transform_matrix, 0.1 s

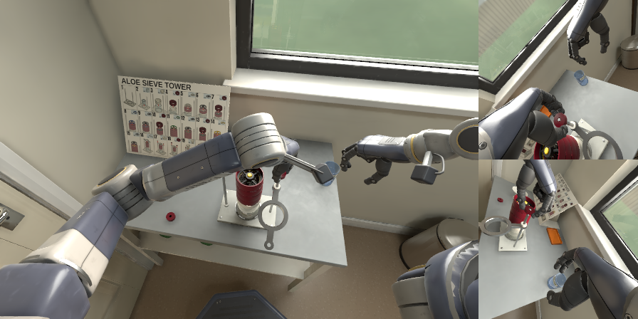R 391 -339 234, 0 0 -100, 82 58 0, 44, tips 15 17 124, 24 76 125, 6 76 125, -10 40 66, -22 39 60. L 401 -139 245, 0 -1 -100, -79 62 0, 21, tips 16 -28 124, 24 -63 126, 6 -65 125, -10 -43 56, -22 -42 51. Base. Head -5 52. Camera 108 -10 683, 62 -5 -78, -9 -100 0
right matrix: -0.578 0.816 0.001 0.391 0.816 0.578 0.003 -0.339 0.002 0.002 -1.000 0.234; gripper: 0.044; thumb: 0.015 0.017 0.124; index: 0.024 0.076 0.125; middle: 0.006 0.076 0.125; ring: -0.010 0.040 0.066; little: -0.022 0.039 0.060
left matrix: -0.618 -0.786 0.000 0.401 -0.786 0.618 -0.007 -0.139 0.006 -0.004 -1.000 0.245; gripper: 0.021; thumb: 0.016 -0.028 0.124; index: 0.024 -0.063 0.126; middle: 0.006 -0.065 0.125; ring: -0.010 -0.043 0.056; little: -0.022 -0.042 0.051
base: 0.000 0.000 0.000
head: -0.089 0.900

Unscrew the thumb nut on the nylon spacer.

right matrix: -0.579 0.816 0.001 0.391 0.816 0.579 0.003 -0.339 0.002 0.002 -1.000 0.234; thumb: 0.014 0.017 0.124; little: -0.021 0.039 0.060
left matrix: -0.539 -0.842 0.000 0.401 -0.842 0.539 0.002 -0.139 -0.002 0.001 -1.000 0.244; gripper: 0.006; thumb: 0.018 -0.051 0.116; index: 0.022 -0.051 0.122; middle: 0.006 -0.054 0.121; little: -0.022 -0.042 0.050
